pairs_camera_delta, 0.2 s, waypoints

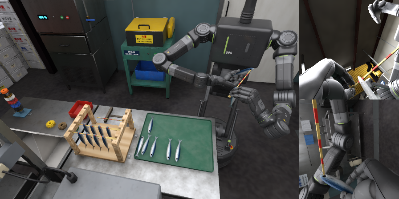R 505 -144 969, 79 -61 5, 61 79 7, 8, tips 17 30 124, 15 62 125, 6 45 62, -10 43 56, -22 42 51. L 393 -33 798, -68 -32 66, 11 85 52, 0, tips 14 -40 124, 22 -54 125, 4 -52 125, -13 -50 122, -27 -51 109. Base. Camera 876, -7 -73 -68

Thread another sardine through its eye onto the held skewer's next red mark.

R: position x=-9 y=+7 z=-6 rotation rx=+0.6 ry=+0.8 rz=+0.3 grip=-8 thumb thumb_x=+1 thumb_y=+9 thumb_z=-2 index index_x=+1 index_y=-9 index_z=-3 middle middle_x=+0 middle_y=+0 middle_z=+0 ring ring_x=+0 ring_y=+0 ring_z=+0 little little_x=+1 little_y=-1 little_z=+1 | L: position x=+0 y=+0 z=+0 rotation rx=-0.3 ry=+0.1 rz=+0.3 thumb thumb_x=-1 thumb_y=-22 thumb_z=-10 index index_x=-1 index_y=+10 index_z=-4 middle middle_x=+1 middle_y=+8 middle_z=-5 ring ring_x=+0 ring_y=+3 ring_z=-1 little little_x=+0 little_y=+0 little_z=+0 | base forward=+0 left=+0 turn_left=+0.0
